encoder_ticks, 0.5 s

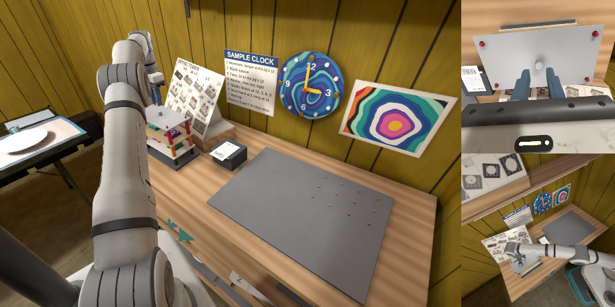R joints -64 56 37 0 87 51, 373 653 273, -1 0 -100, -24 97 0, 26. Torso joints 557. Camera 114 -206 660, 46 63 -63, 79 -61 -4
1316,2688,2464,2051,3043,2625,26,557

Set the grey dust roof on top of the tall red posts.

1316,2637,2422,2051,3136,2625,40,557
